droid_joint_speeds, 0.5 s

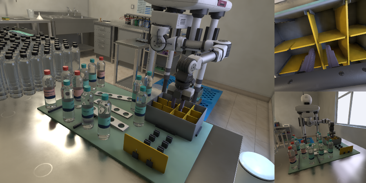R joints -114 94 95 119 -92 -84 -16, 488 344 81, 0 0 -100, -18 98 0, 28. Torso joints 617. Base. Camera 1187 700 513, -67 -60 -43, -70 71 11

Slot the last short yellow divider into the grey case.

[0.04, 0.08, -0.18, -0.05, -0.15, -0.12, 0.09, 0.75, 0.000, 0.000, 0.000, 0.000]
